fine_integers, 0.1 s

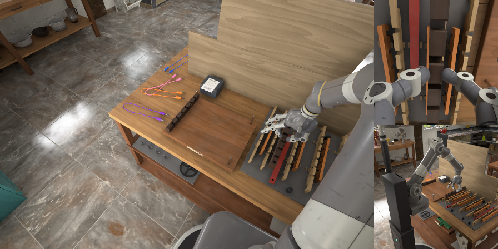R 622 13 161, 1 6 -100, 8 100 6, 16, tips 0 -21 175, 30 96 176, 0 18 177, -30 95 176. Base. Camera 5 192 872, 52 28 -81, 48 -88 0
62164,1291,16072,1184,31324,956,1569,0,-2055,17506,3034,9610,17606,0,1844,17727,-3034,9506,17610,0,0,0

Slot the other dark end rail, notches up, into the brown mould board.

60586,6251,16160,1169,31348,1021,71,0,-269,16759,3034,9552,17633,0,-876,16480,-3034,9480,17626,13,0,2
